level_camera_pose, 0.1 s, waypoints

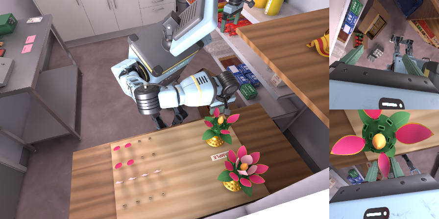R 201 705 496, -3 100 8, -97 -1 -25, 37. L 331 549 974, 0 100 0, -76 0 -65, 110. Base. Camera 890, -6 81 59, 100 7 0
R550676374497600508403499475037 L583637494500600500424500435110 B500500500

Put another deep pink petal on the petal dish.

R550676374497600508403500474042 B500501500
